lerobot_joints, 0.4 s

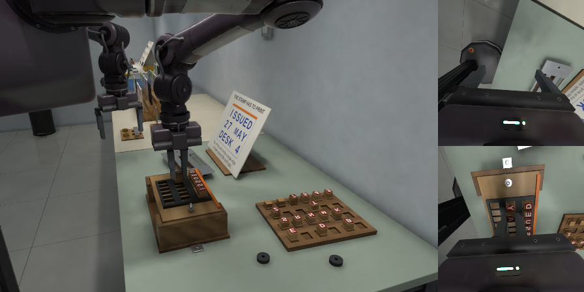R joints 90 25 -114 122 -69 -13 119, 313 -69 864, 0 0 -100, 91 -40 0, 17. L joints 90 69 -110 130 -75 -12 52, 330 256 891, 0 0 -100, 99 -13 0, 110. Torso joints 757. Base. Camera -87 -661 1203, 63 69 -36, 74 -67 -1
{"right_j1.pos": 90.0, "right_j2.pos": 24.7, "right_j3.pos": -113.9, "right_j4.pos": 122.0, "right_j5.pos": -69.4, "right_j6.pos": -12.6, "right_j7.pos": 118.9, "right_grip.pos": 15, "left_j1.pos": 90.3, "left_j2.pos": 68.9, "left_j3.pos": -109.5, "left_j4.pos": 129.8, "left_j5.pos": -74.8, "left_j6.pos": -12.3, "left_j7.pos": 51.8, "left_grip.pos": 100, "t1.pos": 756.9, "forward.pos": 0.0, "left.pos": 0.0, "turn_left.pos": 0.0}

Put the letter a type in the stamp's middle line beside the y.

{"right_j1.pos": 89.8, "right_j2.pos": 24.6, "right_j3.pos": -114.0, "right_j4.pos": 121.8, "right_j5.pos": -69.3, "right_j6.pos": -12.8, "right_j7.pos": 118.7, "right_grip.pos": 0, "left_j1.pos": 90.3, "left_j2.pos": 68.9, "left_j3.pos": -109.5, "left_j4.pos": 129.7, "left_j5.pos": -74.8, "left_j6.pos": -12.3, "left_j7.pos": 51.7, "left_grip.pos": 100, "t1.pos": 756.9, "forward.pos": -0.1, "left.pos": 0.0, "turn_left.pos": 0.0}
